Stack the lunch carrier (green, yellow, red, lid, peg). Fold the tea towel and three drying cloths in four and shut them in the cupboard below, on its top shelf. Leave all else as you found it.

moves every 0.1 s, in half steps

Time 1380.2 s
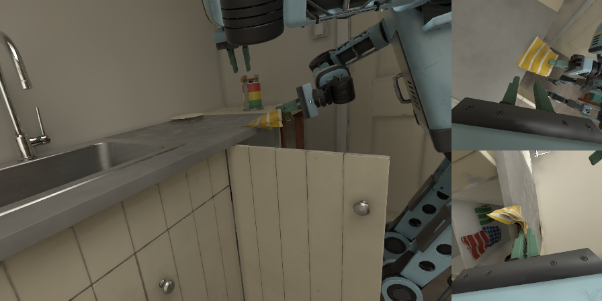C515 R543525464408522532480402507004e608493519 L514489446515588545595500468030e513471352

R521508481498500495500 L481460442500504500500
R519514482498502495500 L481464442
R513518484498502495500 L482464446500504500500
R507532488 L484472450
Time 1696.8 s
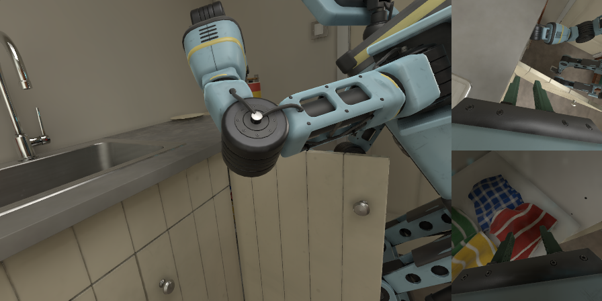C515 R518619515470573561589500545052e613579471 L505515416518588543593500462028e507520338

R483508525498514499500
R492504514
R496502505500502500500
hold
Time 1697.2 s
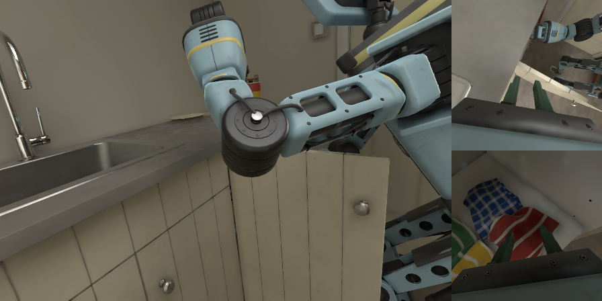C515 R516620518473573562591500540052e607576473 L505515416518588543593500462028e507520338

hold
hold
R500504500
R499506502
R497512503
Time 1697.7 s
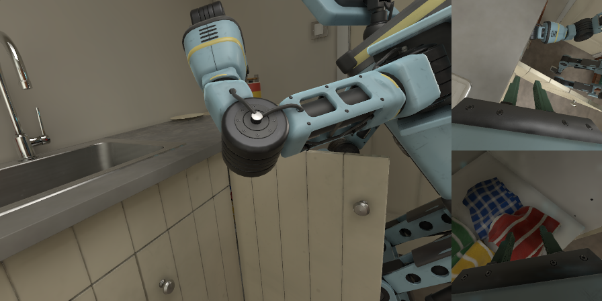C515 R515621518473573562591500541052e607576473 L505515416518588543593500462028e507520338

R494518504
R492524503
R492524503
R495524502
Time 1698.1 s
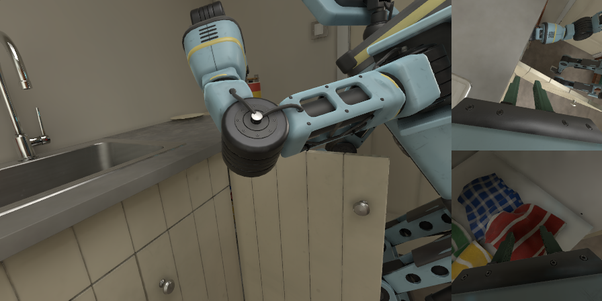C515 R514626518473573562591499540052e605574474 L505515416518588543593500462028e507520338

R497522503
R499518502
R500514500
R500510500
